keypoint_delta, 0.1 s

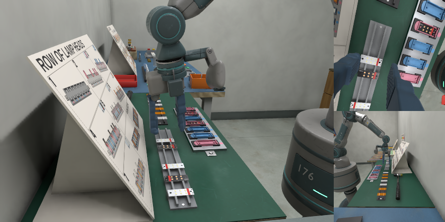R 37 255 575, 16 98 10, 98 -18 13, 54. Base. Camera 310, 1 35 94, 100 -2 0

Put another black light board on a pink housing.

R490508477508500484507497486 B500500500
